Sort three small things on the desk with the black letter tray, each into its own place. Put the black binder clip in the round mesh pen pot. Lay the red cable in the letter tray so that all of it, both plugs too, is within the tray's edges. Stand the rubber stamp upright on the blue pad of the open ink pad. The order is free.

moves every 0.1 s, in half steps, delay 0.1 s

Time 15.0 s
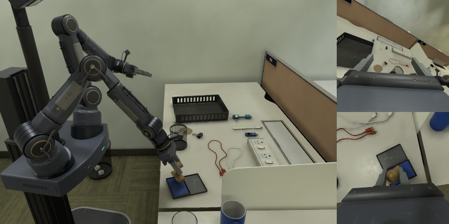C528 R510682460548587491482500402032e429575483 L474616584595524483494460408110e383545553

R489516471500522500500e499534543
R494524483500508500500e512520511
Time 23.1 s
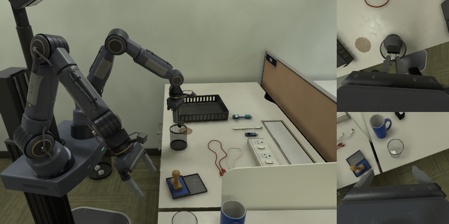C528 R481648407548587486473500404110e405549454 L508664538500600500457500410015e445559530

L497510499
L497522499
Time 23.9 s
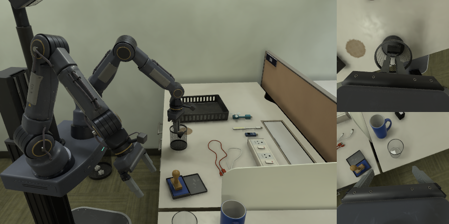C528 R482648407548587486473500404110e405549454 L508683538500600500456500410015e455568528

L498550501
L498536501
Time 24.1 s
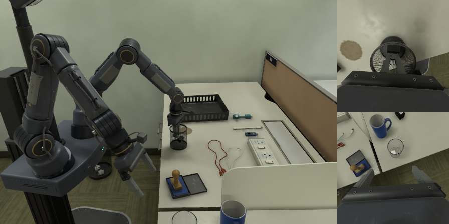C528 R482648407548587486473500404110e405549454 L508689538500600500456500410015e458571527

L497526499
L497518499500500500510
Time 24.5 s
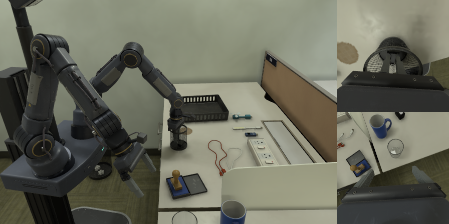C528 R481648407548587486473500404110e405549454 L508693538500600500456500410022e460574527

hold
L498498501
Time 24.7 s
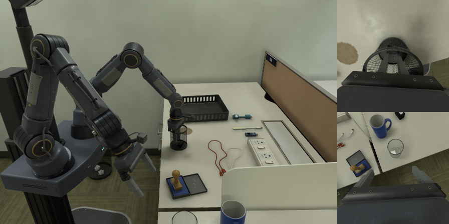C528 R481648407548587486473500404110e405549454 L508694538500600500456500410025e460574527

hold
hold
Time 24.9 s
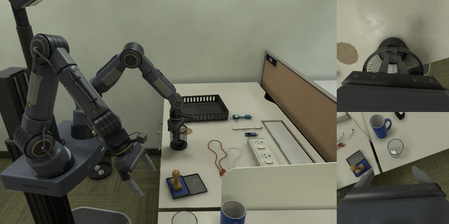C528 R481648407548587486473500404110e405549454 L508694538500600500456500410022e460574527

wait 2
L498488501
L498472501
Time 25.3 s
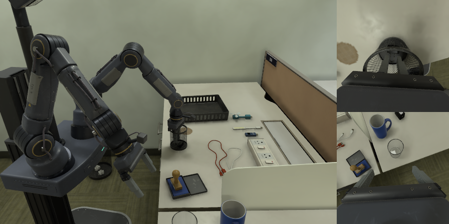C528 R482648407548587486473500404110e405549454 L508693538500600500456500410022e460573527

L498448501
L499428498
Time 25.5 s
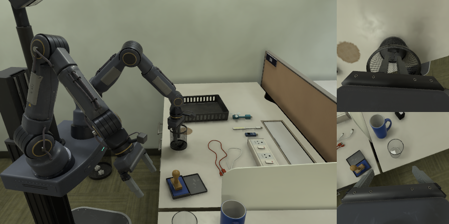C528 R482648407548587486473500404110e405549454 L508688538500600500456500410022e457570527

L499410498
L500406500500500500503
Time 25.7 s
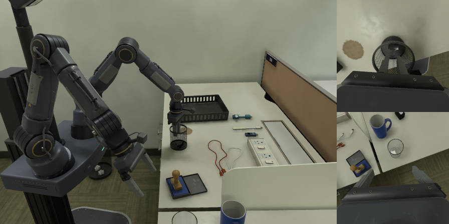C528 R481648407548587486473500404110e405549454 L508679538500600500456500410022e452566528

L509420504501498497500
L525442506500498496500
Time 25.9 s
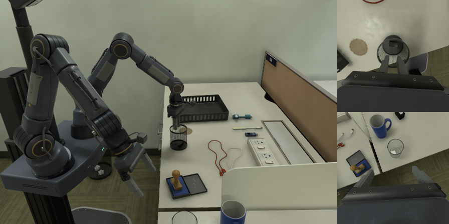C528 R481648407548587486473500404110e405549454 L509670538501600500457500410025e448562529

L553470509496494490500
L581488515494488483500
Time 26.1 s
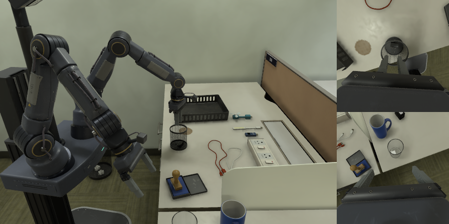C528 R481648407548587486473500404110e405549454 L514666539504600499458501409025e448562529

L597498519492486476500
L605500521492486472500
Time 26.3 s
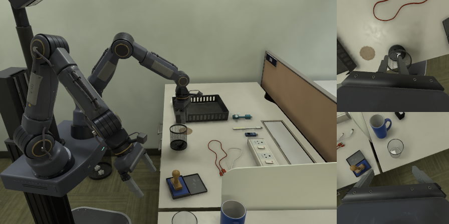C528 R482648407548587486473500404110e405549454 L524666541512599496463501407025e452565531

L605512521491484470500
L605530521491484470500
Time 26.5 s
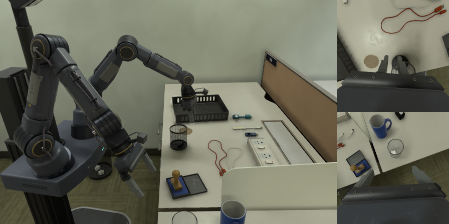C528 R481648407548587486473500404110e405549454 L536667543522597494469502405025e457569533

L593552517492484472500
L583566516494484471500
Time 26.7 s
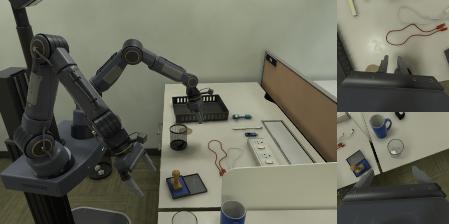C528 R482648407548587486473500404110e405549454 L546672545532595493474501403025e462575535

L568566514492486472500
L554562511494488475500
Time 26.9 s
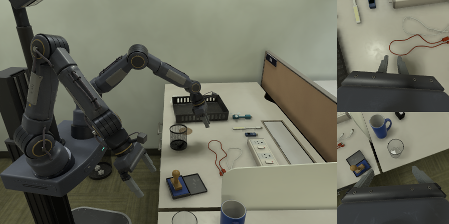C528 R482648407548587486473500404110e405549454 L554679546541591492479501402025e467580537

L536546508495490482500
L521528503498494489500
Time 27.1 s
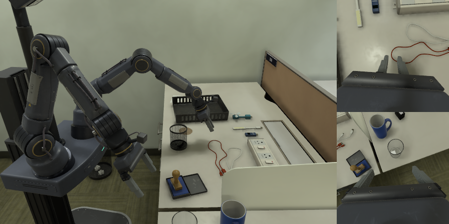C528 R482648407548587486473500404110e405549454 L558685547547588492483500401025e470585539

L508512502498498494500
hold
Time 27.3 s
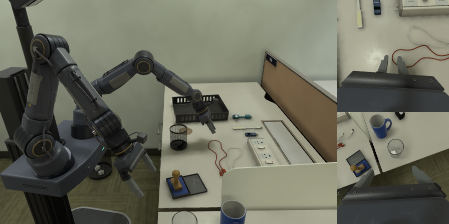C528 R482648407548587486473500404110e405549454 L559687547549587492484500401025e471586540

hold
hold
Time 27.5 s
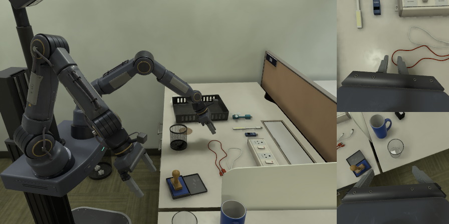C528 R481648407548587486473500404110e405549454 L559687548549587492484500401025e470586541

L502508499500502500500
L504522500500504500500
L509540499500508500500
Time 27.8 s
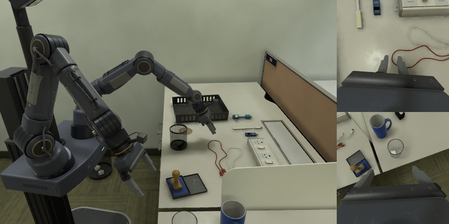C528 R481648407548587486473500404110e405549454 L560688547549587492483500401025e471588541

L511550498500510500500
L509544499
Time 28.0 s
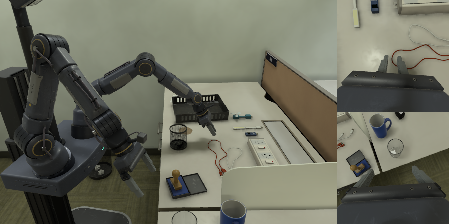C528 R482648407548587486473500404110e405549454 L561693547549587490480500402025e474592543

L506532498500504500500
L503520498
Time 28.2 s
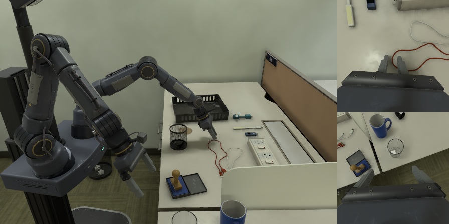C528 R482648407548587486473500404110e405549454 L562697547548587489478500402025e475596544

L503514501
L502508499
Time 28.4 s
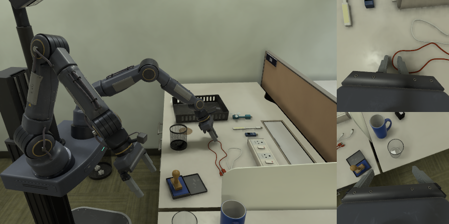C528 R482648407548587486473500404110e405549454 L563700547548587489478500403025e476597544

hold
hold
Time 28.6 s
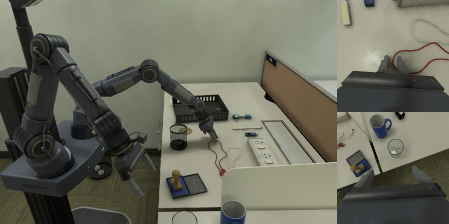C528 R481648407548587486473500404110e405549454 L563700547548587489478500403025e476598544

L499502498500500500475
hold
hold
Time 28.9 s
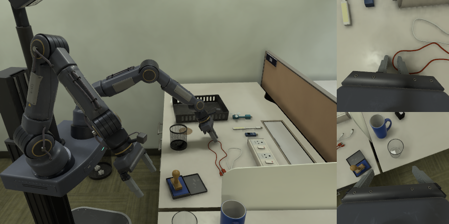C528 R481648407548587486473500404110e405549454 L563700547548587489478500402025e476598544

hold
L500502500
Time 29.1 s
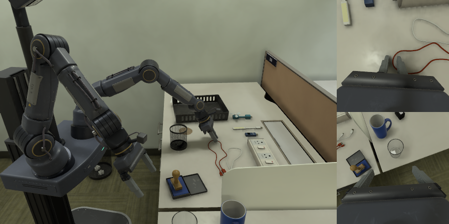C528 R481648407548587486473500404110e405549454 L563700547548587489478500403007e476597544

hold
L500500500
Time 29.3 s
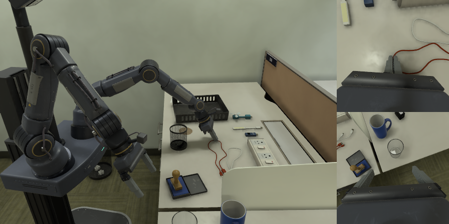C528 R481648407548587486473500404110e405549454 L563700547548587489478500403002e476598544

L500494500
L500482500
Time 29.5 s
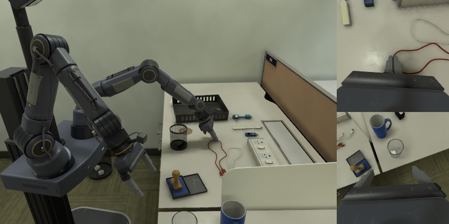C528 R481648407548587486473500404110e405549454 L563700547548587489478500403002e476598544

L500460500
L499440498
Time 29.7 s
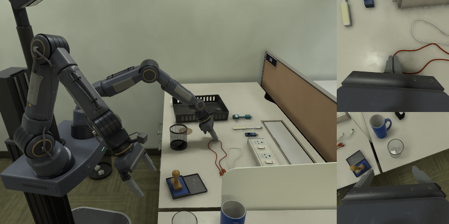C528 R482648407548587486473500404110e405549454 L563698547548587489478500403002e475595543

L499432498
L499436498
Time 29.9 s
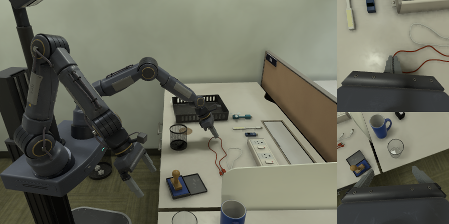C528 R482648407548587486473500404110e405549454 L563691547548587489478500403002e473591542

L498454501
L498470501
